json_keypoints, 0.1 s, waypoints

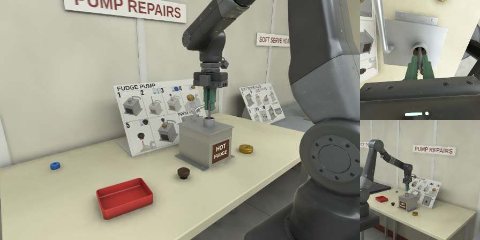R 511 -88 202, 0 0 -100, -95 -31 0, 9. Base. Camera -54 421 373, 80 -54 -28, -56 -83 -1
{"arm": {"points": [511.7, -88.1, 322.3, 525.3, -83.5, 202.2, 497.5, -92.4, 202.3]}, "base": [0.0, 0.0, 0.000]}

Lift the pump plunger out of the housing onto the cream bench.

{"arm": {"points": [511.7, -88.1, 372.3, 521.1, -84.8, 252.2, 501.7, -91.1, 252.3]}, "base": [0.6, 0.4, 0.000]}
